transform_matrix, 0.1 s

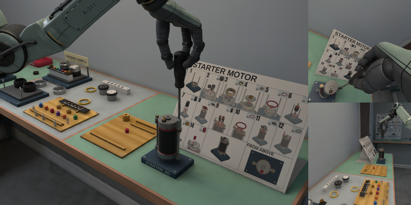R 730 94 330, 0 -1 -100, 80 60 0, 27, tips 18 41 149, 27 83 150, 5 90 150, -16 63 143. Base. Camera 764 -689 580, -10 90 -42, 99 11 -1
matrix: -0.599 0.801 0.002 0.730 0.801 0.599 -0.005 0.094 -0.005 -0.002 -1.000 0.330; gripper: 0.027; thumb: 0.018 0.041 0.149; index: 0.027 0.083 0.150; middle: 0.005 0.090 0.150; ring: -0.016 0.063 0.143
base: 0.000 0.000 0.000

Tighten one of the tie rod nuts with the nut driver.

matrix: -0.851 0.525 -0.007 0.729 0.525 0.851 0.001 0.088 0.007 -0.003 -1.000 0.330; gripper: 0.026; index: 0.027 0.082 0.150
base: 0.000 0.000 -0.001
